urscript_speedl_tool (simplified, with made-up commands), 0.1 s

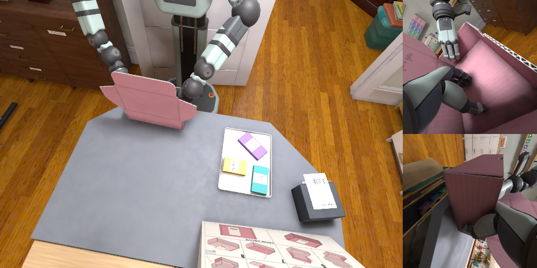R -253 738 516, -19 73 -65, 95 -1 -30, 6, tips 12 34 103, 18 51 104, 4 53 105, -10 54 102. L -99 751 499, 0 100 0, 100 0 -4, 59, tips 10 -4 104, 18 -76 105, 3 -76 105, -11 -76 102. Base. Camera 765, 4 88 47, 100 -5 0

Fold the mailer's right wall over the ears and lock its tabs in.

right: speedl(in_tool([-0.051, -0.002, -0.045, 0.00, 0.00, 0.00]), a=5)
right: rq_move(237)
right: set_thumb([-0.005, -0.024, 0.005])
right: set_index([0.000, 0.015, 0.000])
right: set_middle([0.000, 0.012, 0.001])
right: set_ring([0.000, 0.000, 0.000])
left: speedl(in_tool([-0.006, 0.002, 0.005, -0.06, 0.02, 0.01]), a=5)
left: rq_move(67)
left: set_thumb([0.000, 0.000, 0.000])
left: set_index([0.000, 0.000, 0.000])
left: set_middle([0.000, 0.000, 0.000])
left: set_ring([0.000, 0.000, 0.000])
set_base([0.000, 0.000, 0.00])
